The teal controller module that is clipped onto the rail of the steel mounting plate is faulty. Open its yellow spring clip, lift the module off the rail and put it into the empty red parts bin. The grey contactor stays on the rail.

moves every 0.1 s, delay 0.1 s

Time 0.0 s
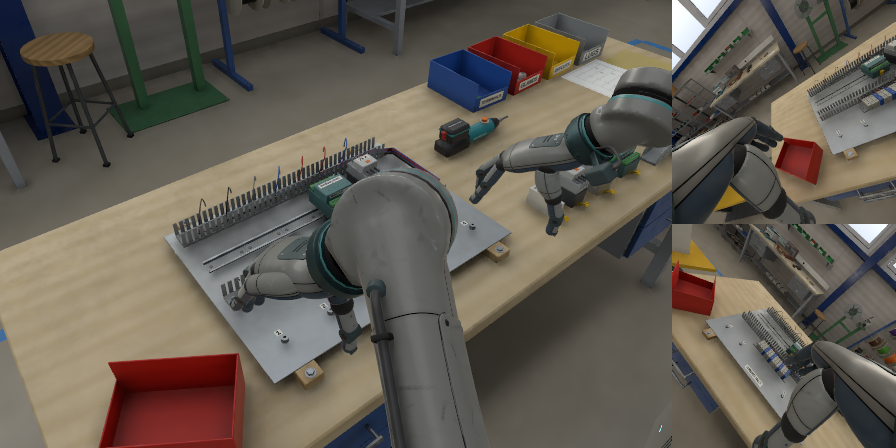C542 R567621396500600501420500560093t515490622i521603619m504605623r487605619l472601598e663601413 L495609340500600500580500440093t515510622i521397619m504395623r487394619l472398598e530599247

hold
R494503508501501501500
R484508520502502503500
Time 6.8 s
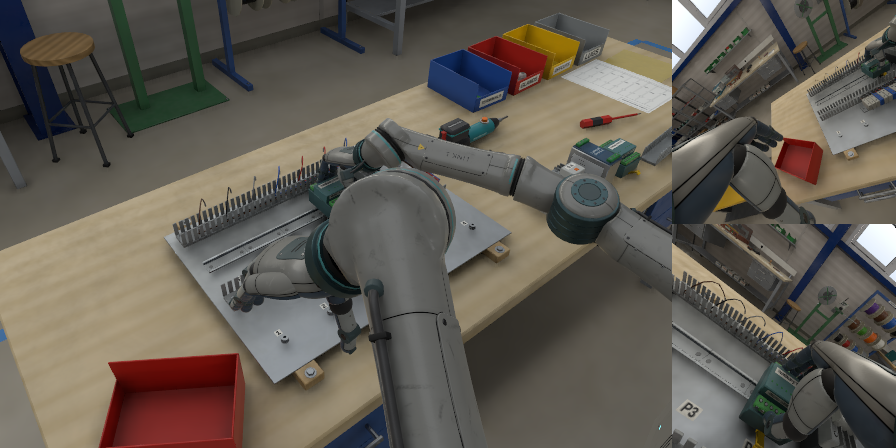C542 R503675478487599509439485578060t516514622i521589623m504589623r487589619l472583606e601634412 L495610341500600500580499440093t515510622i521397619m504395623r487394619l472398598e530599247

R501493499
R501492499
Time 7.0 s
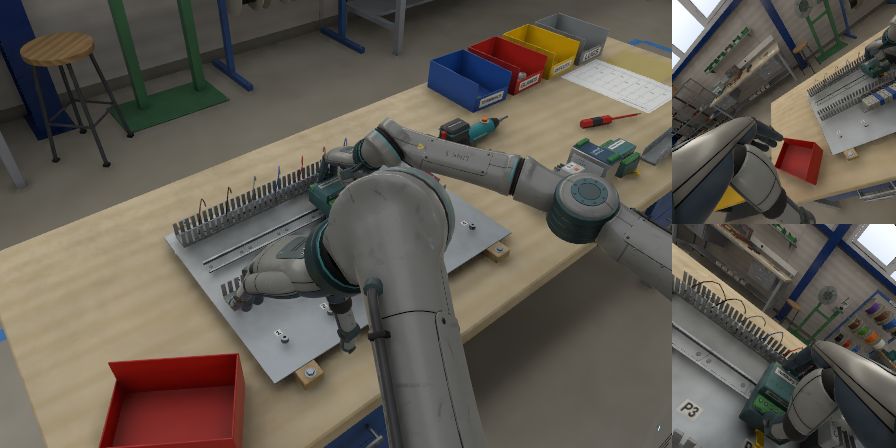C542 R503675478487599508439485578060t515514622i521589623m504588623r487589619l472583606e601634412 L495610341500600500580499440093t515510622i521397619m504395623r487394619l472398598e530599247

R501490499
R501489499
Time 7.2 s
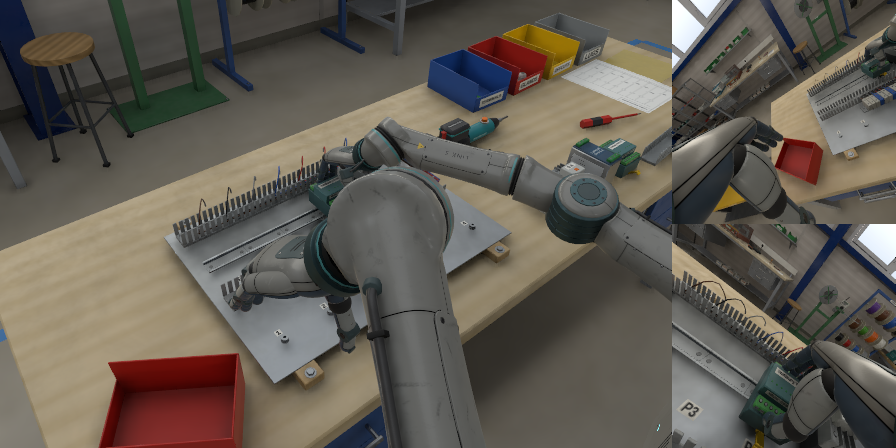C542 R503675478487599508439486578060t515513622i521589623m503588623r487589619l472583606e601634412 L495610341500600500580499440093t515510622i521397619m504395623r487394619l472398598e530599247

R501488499
R501486499
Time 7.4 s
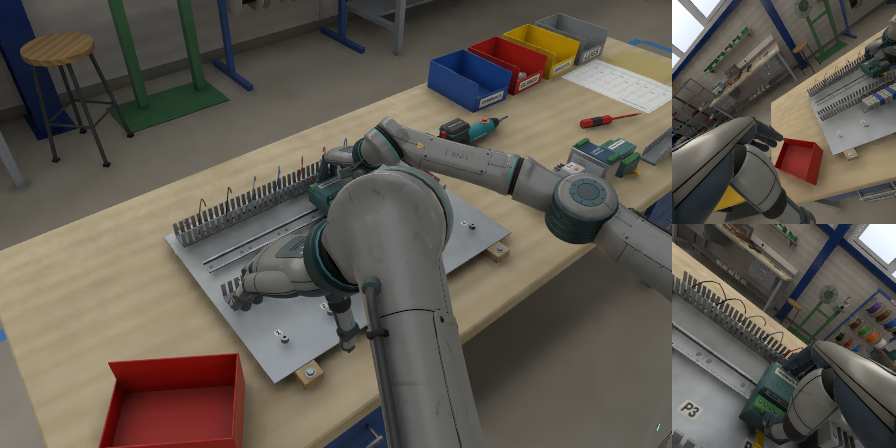C542 R503675478488599508439486578061t515513623i521589623m503588623r487589620l472583606e601634412 L494610341501600500580499440093t515510622i521397619m504395623r487394619l472398598e530599247

R502485499
R502483499
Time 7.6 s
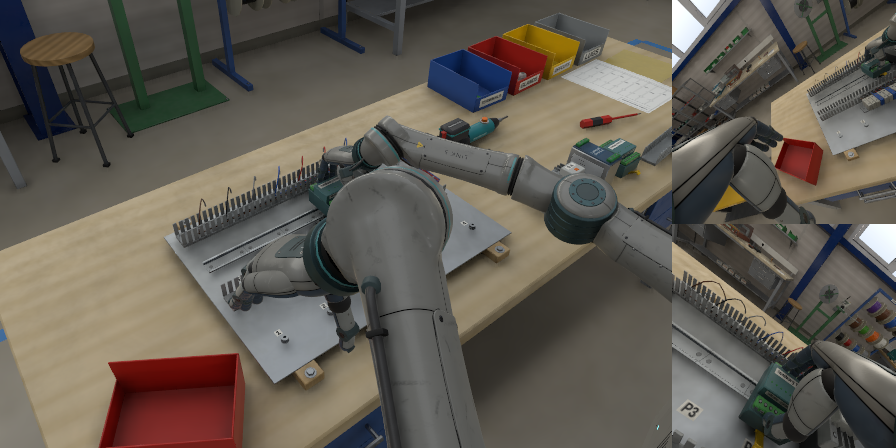C542 R503674478488599507439487578061t515513623i521589623m503588623r487588620l472583606e601634411 L494610341501600500580499440093t515510622i521397619m504395623r487394619l472398598e530599247

R502480498t504542485i500470498m501486498
R503471497
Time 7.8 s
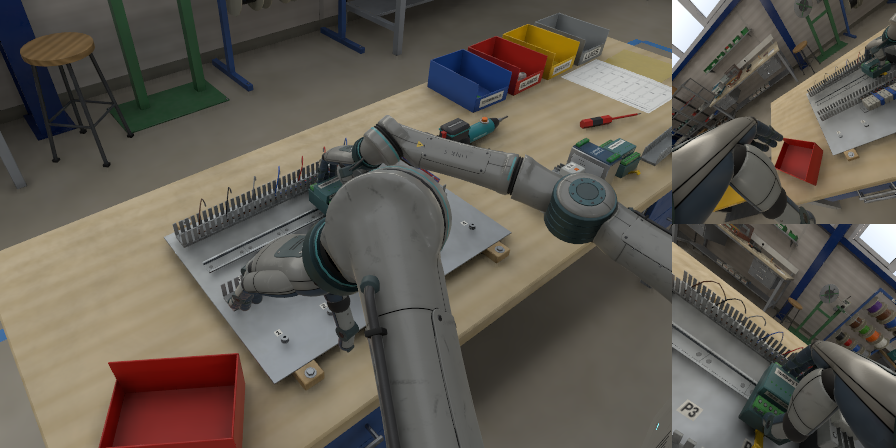C542 R503674478488599507439487578061t515512623i521588623m503588623r487588620l472583606e601634411 L494610341501600499580499440093t515510622i521397619m504395623r487394619l472398598e530599247

R503473497
R503468496
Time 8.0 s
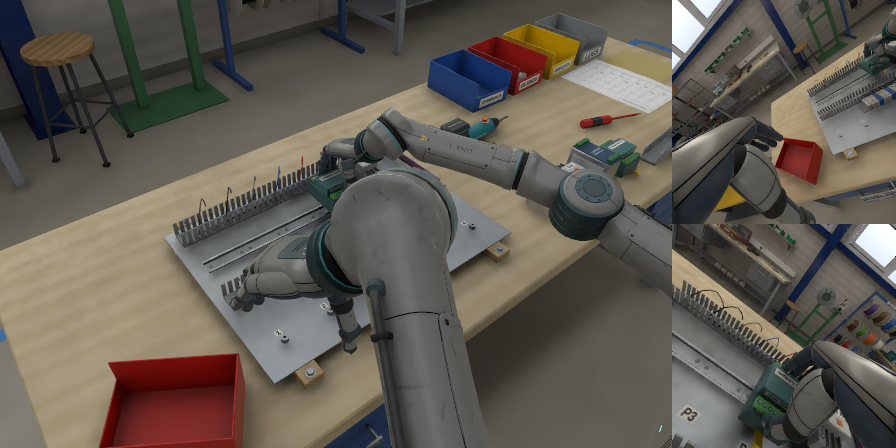C542 R504668477486599509439485578061t516511623i521587623m504587623r487587620l472583606e601631412 L495609340500600500580500440093t515510622i521397619m504395623r487394619l472398598e530599247

R503462489
R502464474
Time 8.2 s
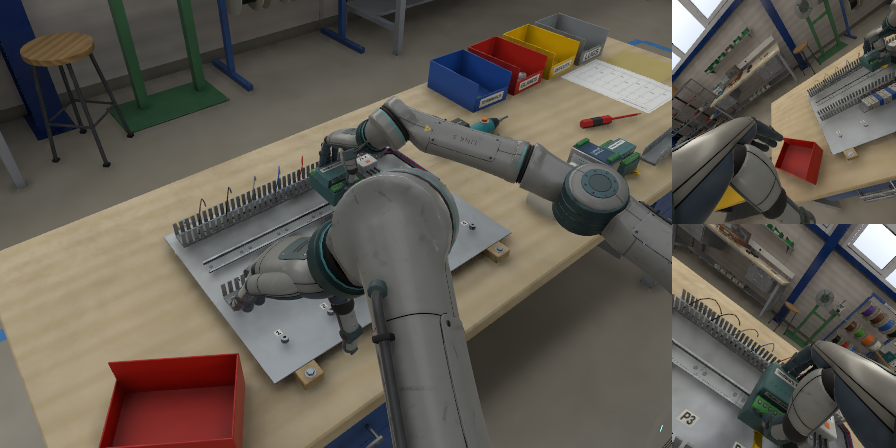C542 R504661476486599509439484578061t516511623i521587623m504587623r487587620l472583606e602628412 L495609340500600500580500440093t515510622i521397619m504395623r487394619l472398598e530599247

R498472460
R492485452
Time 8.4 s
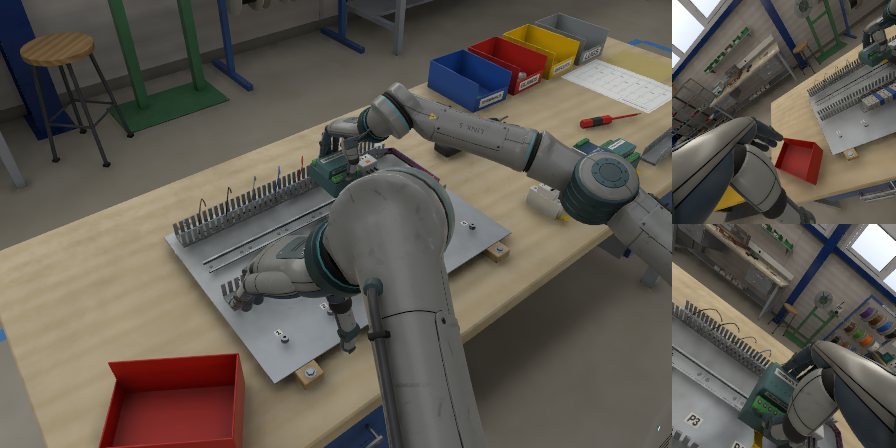C542 R505654472486599509440484578061t516511623i521587623m504587623r487587620l472583606e605623412 L495609341500600500580500440093t515510622i521397619m504395623r487394619l472398598e530599247

R487496450
R485501449
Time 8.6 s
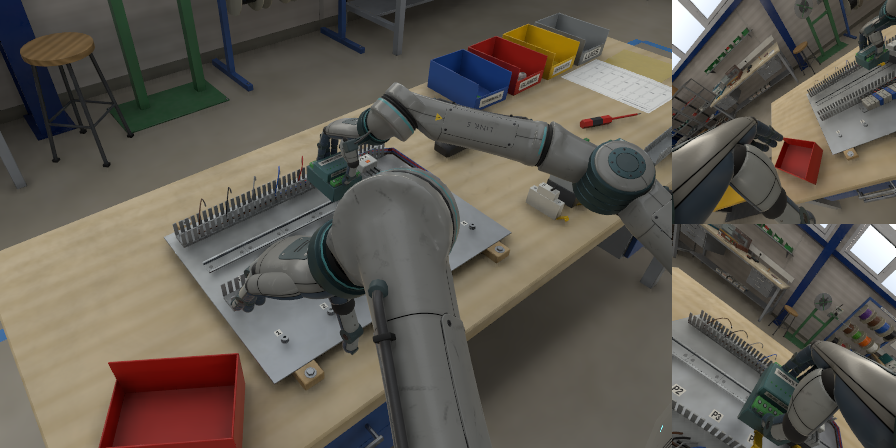C542 R503650461486599510440484578061t516511623i521587623m504587623r487587620l472583606e608618412 L495609340500600500580500440093t515510622i521397619m504395623r487394619l472398598e530599247

R486500449
R487499449t504544484i499473498r501494500
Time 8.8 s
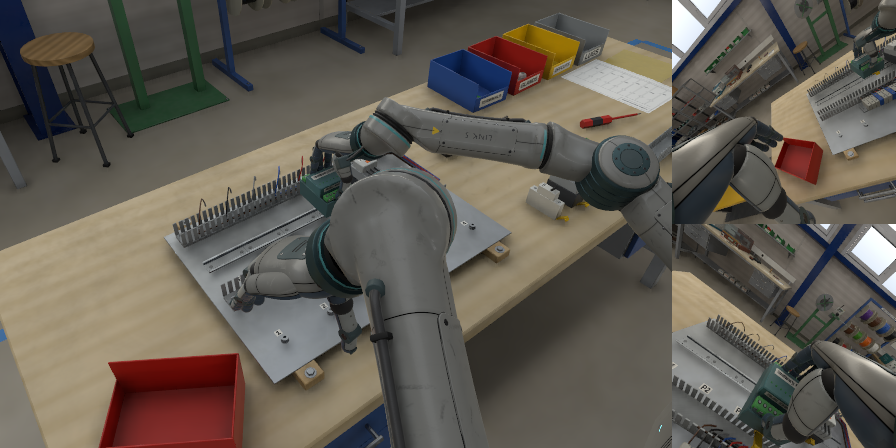C542 R499650448486599510440484578061t516511623i521587623m504587623r487587620l472583606e607615410 L495609340500600500580500440093t515510622i521397619m504395623r487394619l472398598e530599247

R486499448
R486500450500501499500e486495485
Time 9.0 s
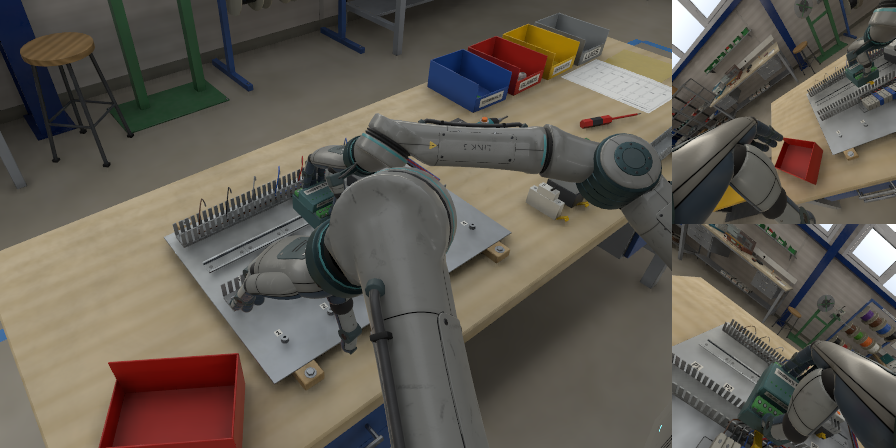C542 R497650439486599510440484578061t516511623i521587623m504587623r487587620l472583606e606613408 L495609340500600500580500440093t515510622i521397619m504395623r487394619l472398598e530599247

R486501449
R487502450
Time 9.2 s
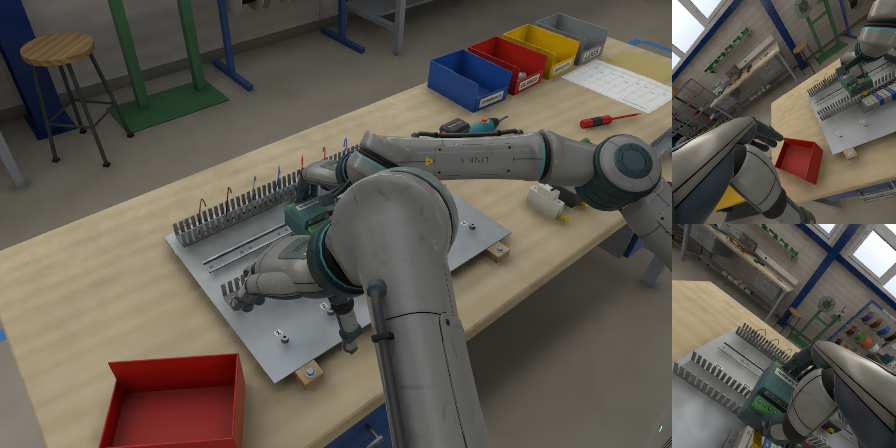C542 R494650428486599510440484578060t517512623i521587623m504587623r488587620l472583606e603612405 L495609340500600500580500440093t515510622i521397619m504395623r487394619l472398598e530599247

R487505451
R489515459
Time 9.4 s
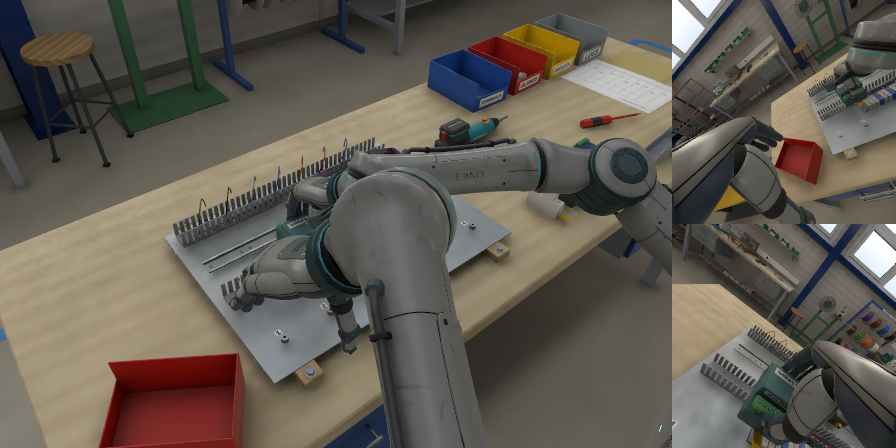C542 R491651417486599510440484579060t517512623i521587623m504587623r488587620l472583606e600611401 L495609340500600500580500440093t515510622i521397619m504395623r487394619l472398598e530599247

R492525469
R495532481t502544485i499472498
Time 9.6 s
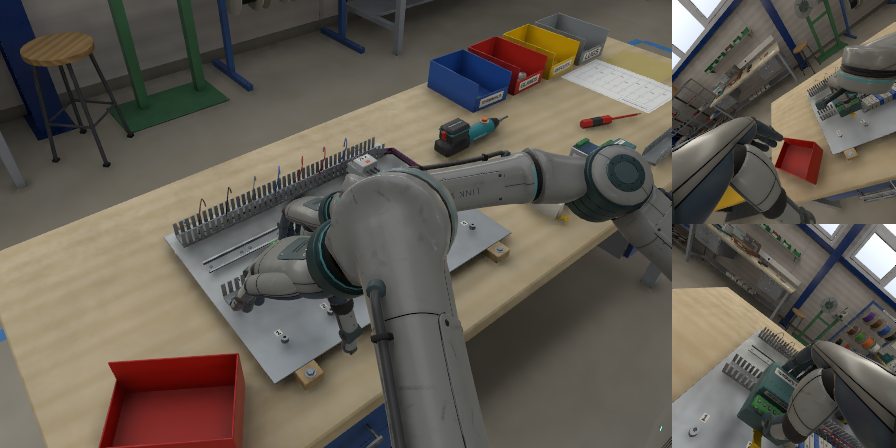C542 R488654407486599510440484579060t517512623i521588623m504587623r488587620l472583606e596611397 L495609340500600500580500440093t515510622i521397619m504395623r487394619l472398598e530599247

R497535490
R499529497
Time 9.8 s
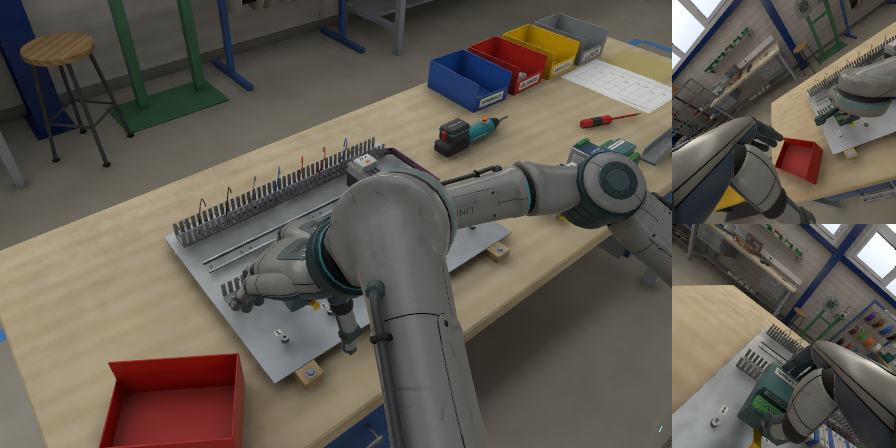C542 R487661403486599510440484578060t517512623i521587623m504587623r488587620l472583606e594613396 L495609340500600500580500440093t515510622i521397619m504395623r487394619l472398598e530599247

R500519499
R501509499
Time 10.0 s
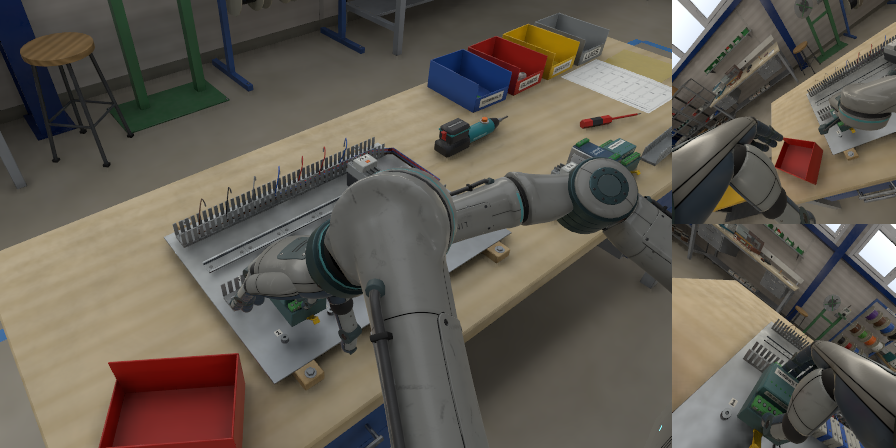C542 R486668402486599510440484578060t517512623i521587623m504587623r488587620l472583606e593616397 L495609340500600500580500440093t515510622i521397619m504395623r487394619l472398598e530599247

hold
hold
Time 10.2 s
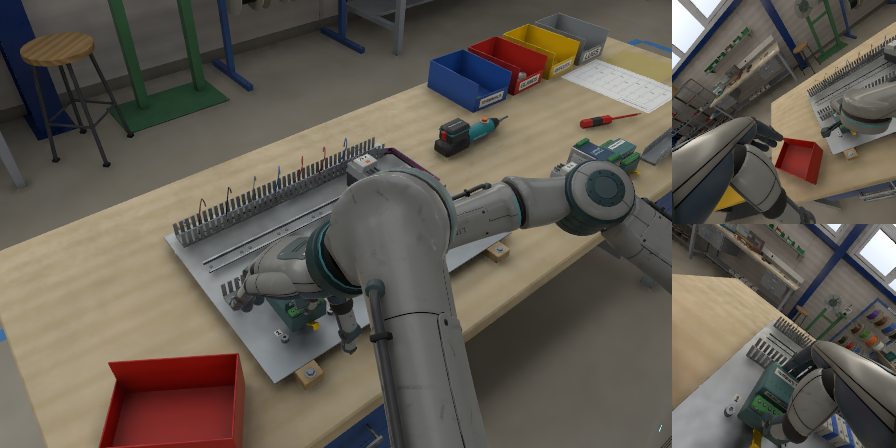C542 R486670402486599510440484578060t517512623i521587623m504587623r488587620l472583606e593617397 L495609340500600500580500440093t515510622i521397619m504395623r487394619l472398598e530599247

hold
hold
R501505501
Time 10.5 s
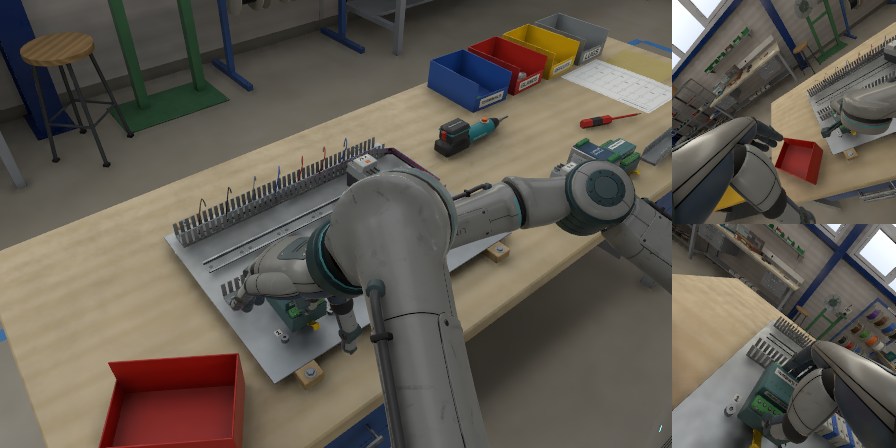C542 R486670402486599510440484578060t517512623i521587623m504587623r488587620l472583606e593617397 L495609340500600500580500440093t515510622i521397619m504395623r487394619l472398598e530599247

R502510502
R502511502
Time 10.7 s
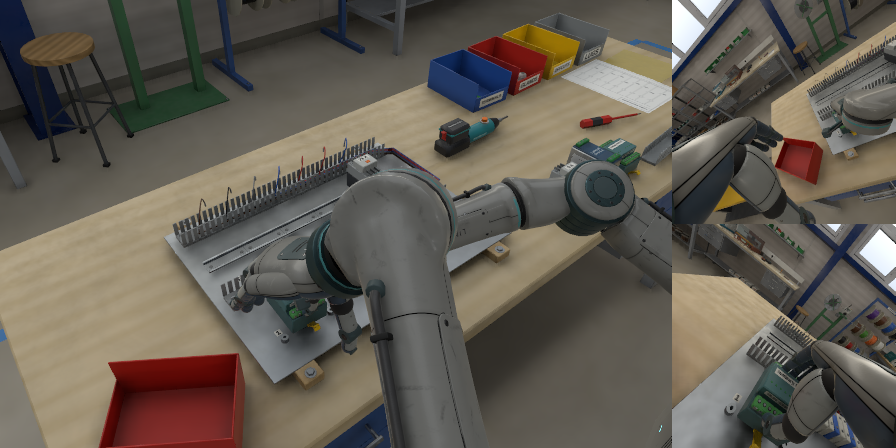C542 R487672402486599510440484578060t517512623i521587623m504587623r488587620l472583606e593617397 L495609340500600500580500440093t515510622i521397619m504395623r487394619l472398598e530599247

R502510501t501544484
R501508500
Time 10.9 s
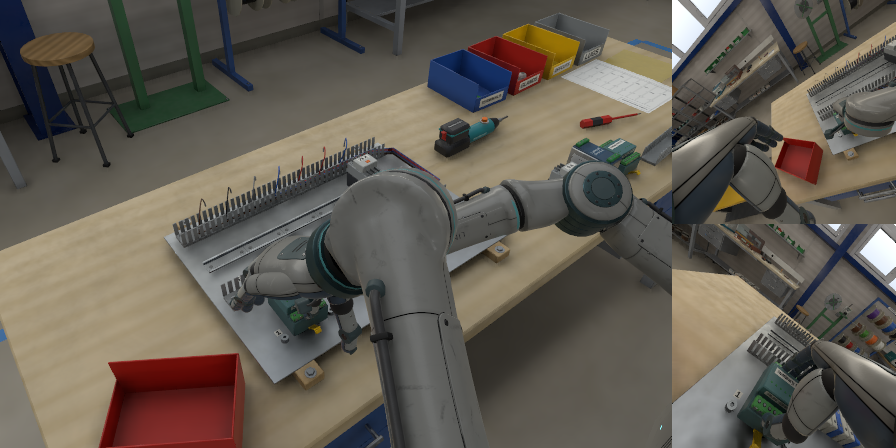C542 R487674403486599510440484578060t516512623i521587623m504587623r488587620l472583606e593618398 L495609340500600500580500440093t515510622i521397619m504395623r487394619l472398598e530599247

R500506500
R500503499
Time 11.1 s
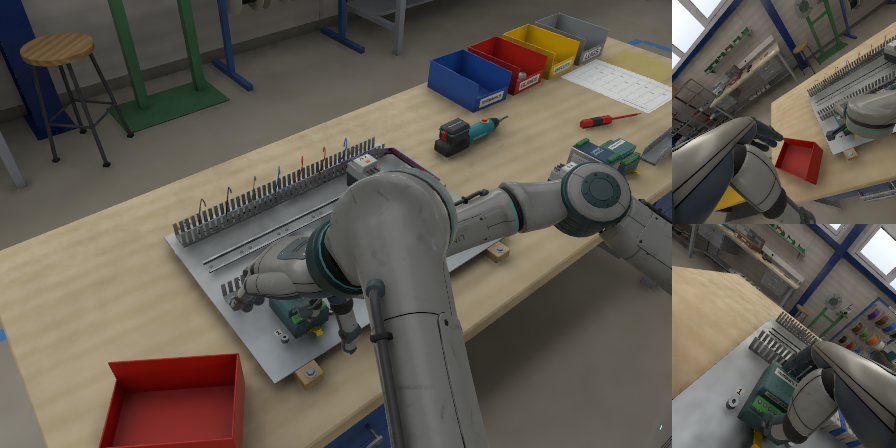C542 R487676403486599510440484578060t516512623i521587623m504587623r488587620l472583606e593618398 L495609340500600500580500440093t515510622i521397619m504395623r487394619l472398598e530599247

hold
hold
hold
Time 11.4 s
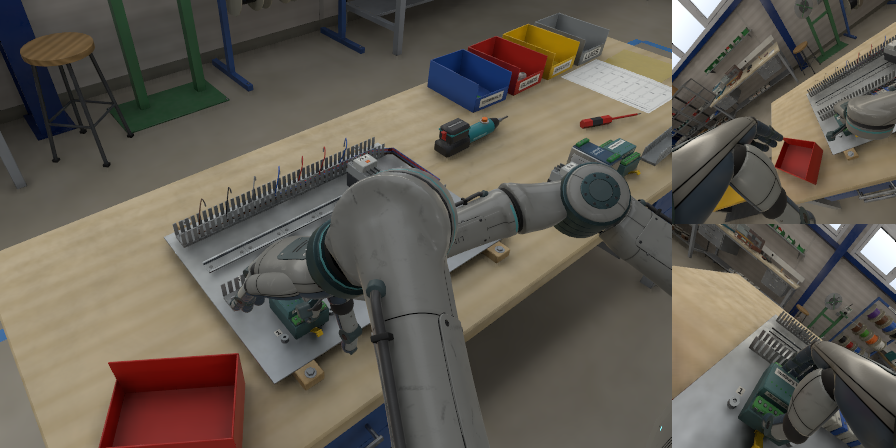C542 R487676402487599510440484578061t515512623i521587623m504587623r488587620l472583606e593619398 L495609340500600500580500440093t515510622i521397619m504395623r487394619l472398598e530599247

R500501500t500524495i500486500m500494499r500497500
R500500500t499500500i500499500m500499500r500499500
Rt500498500i500502500m500502500r500502500l500502499
R500498500t500496500i500504500m500504500r500504500l500504499
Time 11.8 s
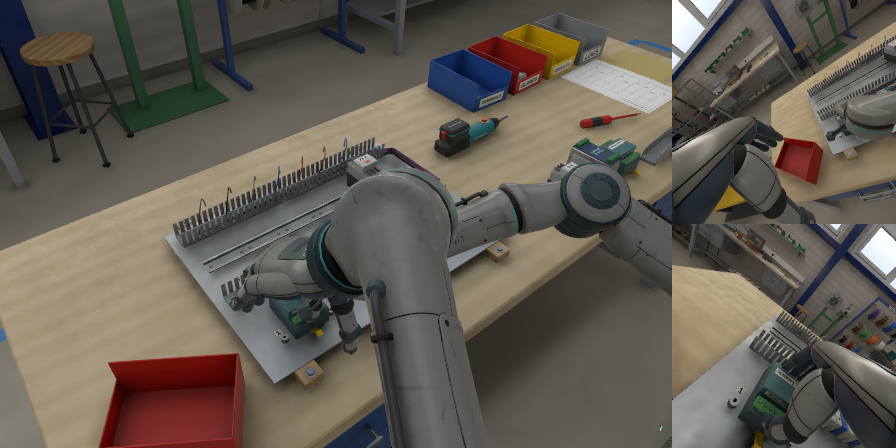C542 R487677402487599510440484578063t515510623i521589623m504588623r488588619l472583606e593619398 L495609340500600500580500440093t515510622i521397619m504395623r487394619l472398598e530599247

R500497500t500489499i500509498m500511500r500509500l500508497
R500494500t500478499i500515496m500517500r500515500l500516493
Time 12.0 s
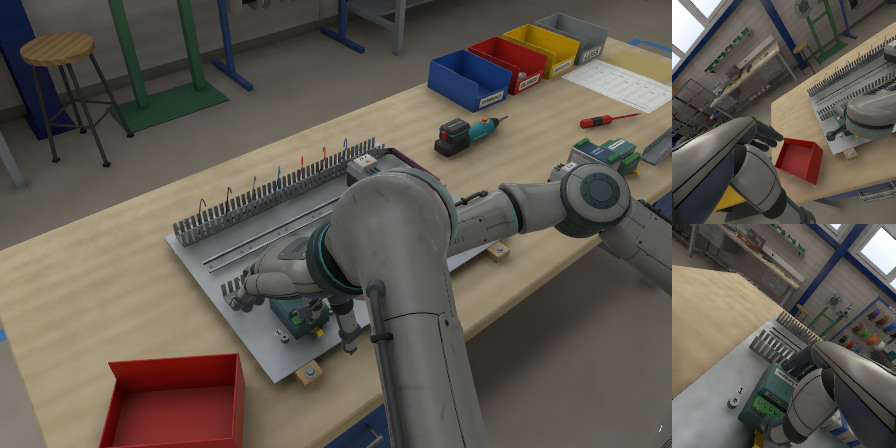C542 R487676402487599510440484578067t515508623i521591622m504590623r488590619l472585606e593619398 L495609340500600500580500440093t515510622i521397619m504395623r487394619l472398598e530599247

R500482500t500483499i500511497m500513500r500511500
R501469501t500491499l499510495
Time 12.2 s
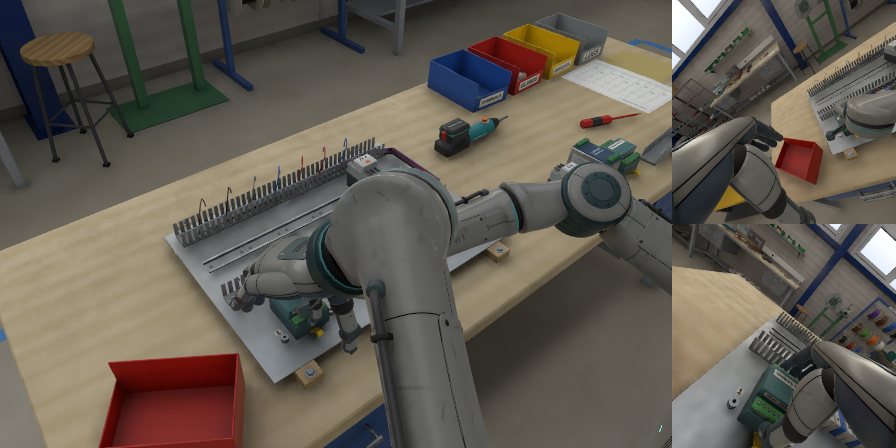C542 R487674402487599510440484578093t515494622i521601620m504602623r488601620l472596602e593617398 L495609340500600500580500440093t515510622i521397619m504395623r487394619l472398598e530599247

R504460503t500499500r500503500
R508457506l500501499
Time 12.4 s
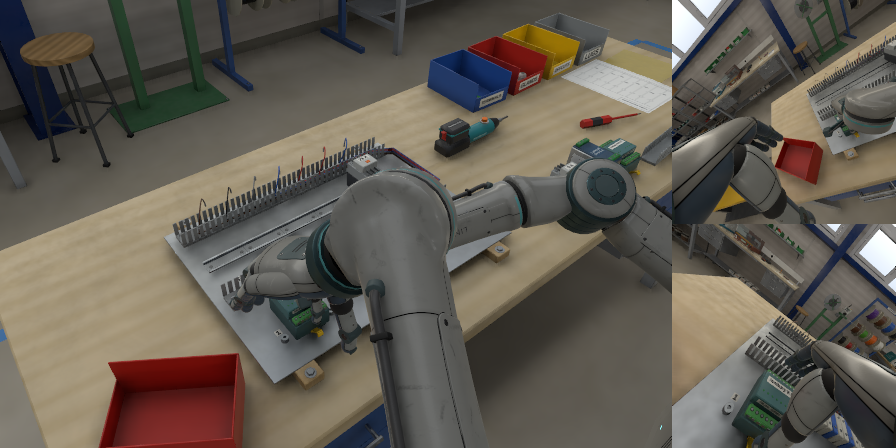C542 R487669403486599510440484578093t515489622i521604619m504605623r488603620l472600599e594615398 L495609340500600500580500440093t515510622i521397619m504395623r487394619l472398598e530599247

R517462515
R527470523 L500502503
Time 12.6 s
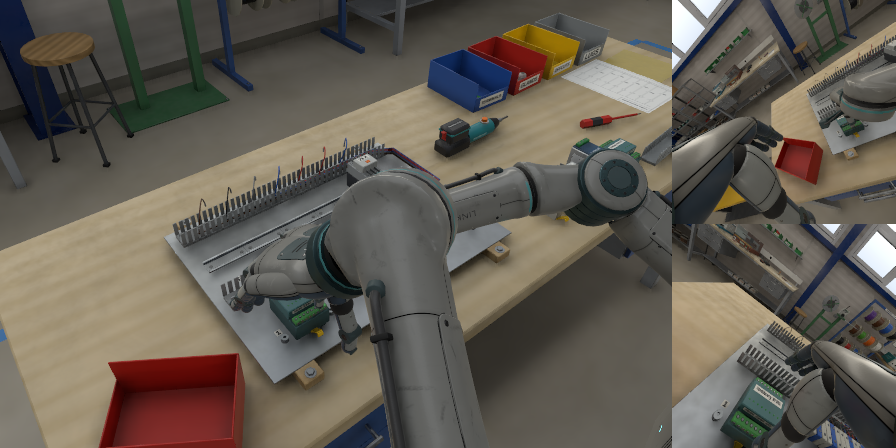C542 R489659404486599510440484579093t515489622i521604619m504605623r487605620l471602598e596611397 L495609340500600500580500440093t515510622i521397619m504395623r487394619l472398598e530599247

R534476529l500499501e534489524 L500510514500502500500e492505508
R536480530 L499520527500504500500e487507515
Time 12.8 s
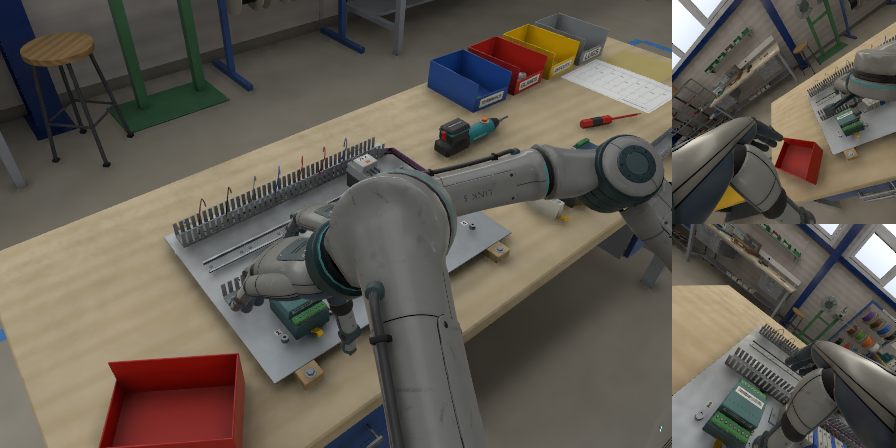C542 R496651410486599510440484578093t515490622i521604619m504605623r487606620l472601598e606607404 L495610341500600500580500439093t515510622i521397619m504395623r487394619l472398598e529600249

R536482532 L497528537500505500500e486504521
R536482532l500501499 L497532542500506500500
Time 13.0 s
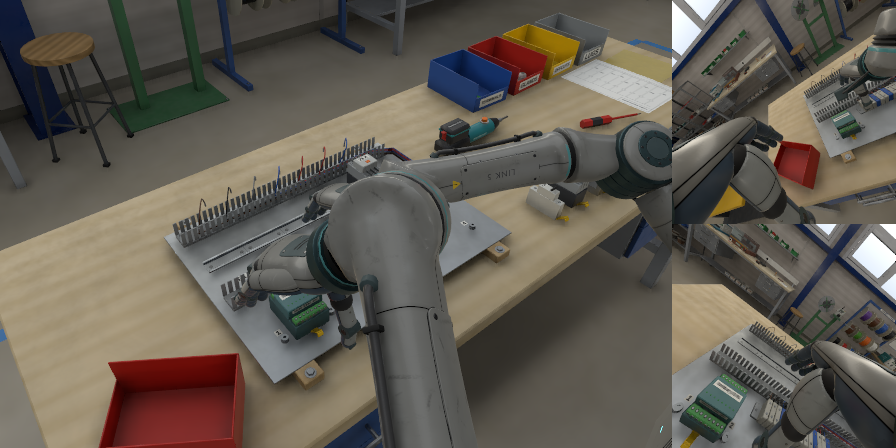C542 R503648415486599510440484579093t515490622i521604619m504605623r487606620l472601599e611606407 L495614346500600500578500437093t515510622i521397619m504395623r487394619l472398598e527601251

R537482531 L498533543500506500500
R536482530 L499533542501506501500
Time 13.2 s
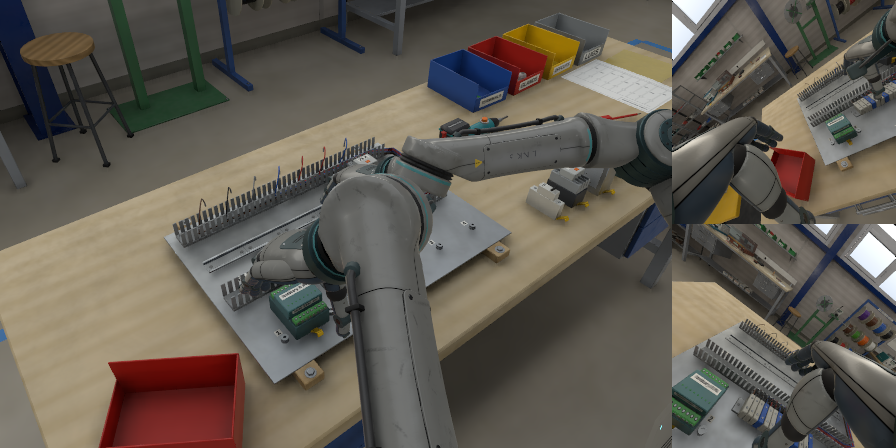C542 R510644422486599510440484578093t515490622i521604619m504605623r487606620l472601599e619604411 L494621355501600499575499434093t515510622i521397619m504395623r487394619l472398598e524601256

R534483529 L498533543501506501500
R530485526 L497533543501505500500
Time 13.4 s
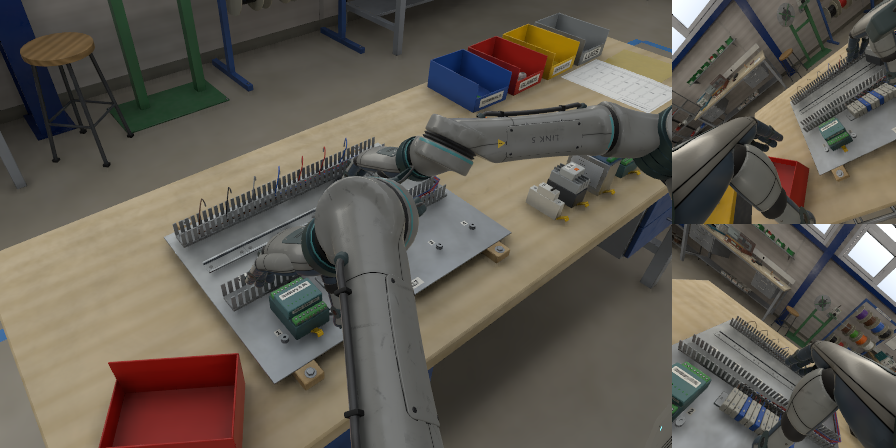C542 R521639430486599509440484579093t515490622i521604619m504605623r487606620l472602598e631604415 L494630367500600499571500430093t515510622i521397619m504395623r487394619l472398598e521602266

R524488520 L497533543501506500500
R517492514 L497533543501506500500
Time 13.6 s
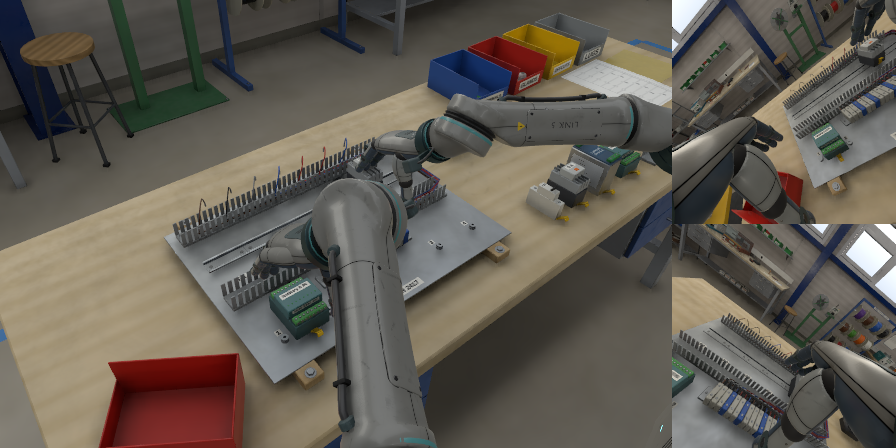C542 R526637434486599509440484579093t515490622i521604619m504605623r487606620l472602598e634604416 L493635374500600499569499428093t515510622i521397619m504395623r487394619l472398598e520602270

R508495508 L496534541501507500500
R502498503 L495535539501508501500
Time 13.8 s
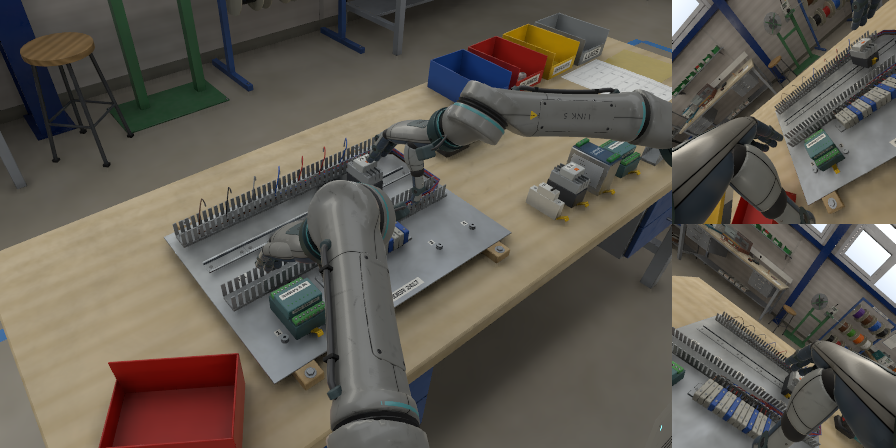C542 R530635438486599509440484579093t515490622i521604619m504605623r487606620l472602598e639604417 L493645385501600499564499423093t515510622i521397619m504395623r487394619l472398598e518606281

L494536535501506501500
L493535530
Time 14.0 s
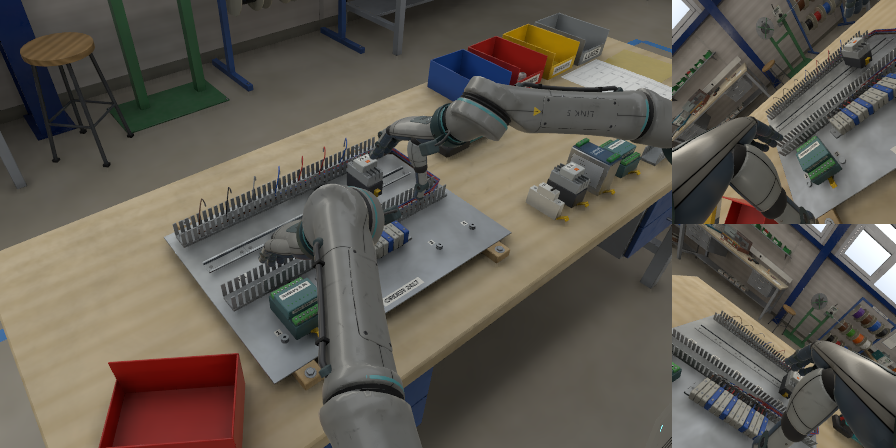C542 R530634438487599509440485579093t515490622i521604619m504605623r487606620l472602598e639604417 L492650392500600499561499420093t515510622i521397619m504395623r487394619l472398598e517608285

L492534526
L492532522
